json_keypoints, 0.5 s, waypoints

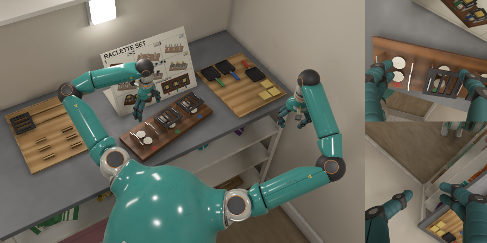R 468 -333 254, 1 1 -100, -14 99 0, 46, tips 0 -32 145, 12 31 146, -12 31 147. L 443 251 124, 1 -3 -100, 95 -30 2, 114, tips 0 66 146, 12 -65 147, -12 -65 147. Base. Camera -629 -235 1431, 62 19 -76, 34 -94 4
{"right": {"points": [467.1, -333.7, 373.8, 472.5, -365.8, 253.6, 462.9, -300.3, 253.9], "thumb": [0.0, -32.1, 145.2], "index": [11.5, 31.0, 146.3], "middle": [-11.5, 31.4, 146.7]}, "left": {"points": [441.2, 255.0, 244.1, 506.6, 230.7, 125.7, 378.7, 271.0, 122.7], "thumb": [0.0, 66.3, 145.8], "index": [11.5, -65.0, 146.8], "middle": [-11.5, -65.1, 146.9]}, "base": [0.0, 0.0, 0.000]}

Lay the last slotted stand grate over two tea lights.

{"right": {"points": [467.0, -333.6, 373.9, 472.5, -366.0, 253.7, 462.9, -300.1, 254.0], "thumb": [0.0, -31.8, 145.3], "index": [11.5, 31.1, 146.3], "middle": [-11.5, 31.0, 146.6]}, "left": {"points": [371.6, 433.3, 243.8, 440.5, 437.6, 124.9, 306.8, 424.0, 122.9], "index": [11.5, -65.5, 146.8]}, "base": [0.1, 0.0, 0.000]}
